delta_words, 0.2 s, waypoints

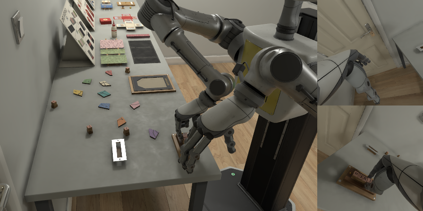R 122 659 828, -2 100 1, -99 -2 -10, 4, tips 16 36 134, 17 63 136, 7 48 68, -11 47 60. L 129 441 492, 0 100 0, 91 0 42, 104, tips 9 10 133, 25 -112 135, 6 -113 135, -11 -113 131. Base. Camera 705, 2 54 84, 100 -4 0

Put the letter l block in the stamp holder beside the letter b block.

R down 2 near 1 tipaway 0 close 4t503510497i501490496r500500500 L left 1 away 1 tipaway 0
